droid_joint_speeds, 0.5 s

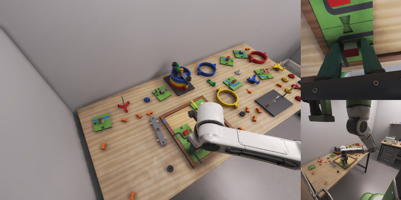R joints -64 -53 41 134 37 -94 -132, 522 -132 35, -12 2 -99, -20 -98 0, 36. Torso joints 546. Base. Head -41 54. Camera 498 147 657, 44 -38 -81, -65 -76 0

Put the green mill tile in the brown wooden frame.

[-0.23, 0.10, 0.36, 0.11, 0.18, -0.28, 0.14, 0.59, 0.000, 0.000, 0.000, 0.000, 0.00, 0.00]
